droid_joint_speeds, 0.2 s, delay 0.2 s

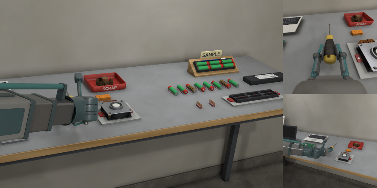R joints -34 71 66 66 77 -48 84, 528 528 860, 7 92 -38, 100 -8 0, 33. Torso joints 648. Camera 193 -714 1501, 39 82 -42, 91 -40 7

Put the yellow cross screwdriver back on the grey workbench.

[0.00, -0.05, 0.006, 0.006, 0.06, 0.01, -0.08, 1.00, 0.000]
